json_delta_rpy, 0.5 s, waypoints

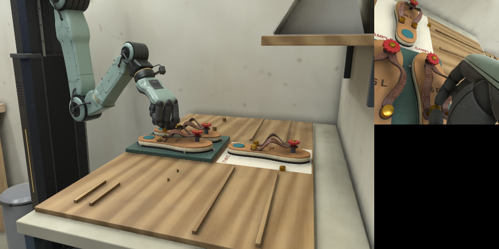R 520 19 73, 0 0 -100, 99 -17 0, 2, tips 22 41 128, 24 70 131, 8 54 76, -14 52 67. Base. Camera 1212 -689 343, -63 74 -25, 76 65 0

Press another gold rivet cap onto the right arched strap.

{"arm": {"position": {"x": 1.2, "y": -0.2, "z": -14.1}, "rotation": {"roll": 0.0, "pitch": -0.3, "yaw": -0.1}, "grip": 0.00, "thumb": {"thumb_x": 0.7, "thumb_y": 5.9, "thumb_z": -2.9}, "index": {"index_x": 0.9, "index_y": -5.7, "index_z": -2.8}, "middle": {"middle_x": 0.0, "middle_y": -0.8, "middle_z": 0.7}, "ring": {"ring_x": 0.0, "ring_y": 0.1, "ring_z": 0.0}}}
